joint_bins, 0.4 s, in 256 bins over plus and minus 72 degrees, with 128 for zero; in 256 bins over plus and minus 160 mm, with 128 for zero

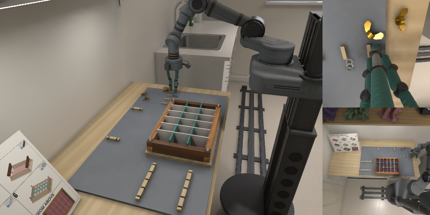R joints 47 -44 60 94 -8 32 -51, 565 -139 27, -1 0 -100, 65 -76 -1, 22. Torso joints 873. Base. Camera 205 1134 671, 29 -81 -50, -95 -31 -3

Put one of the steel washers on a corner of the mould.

128 128 130 127 128 127 128 44 128 128 128 128
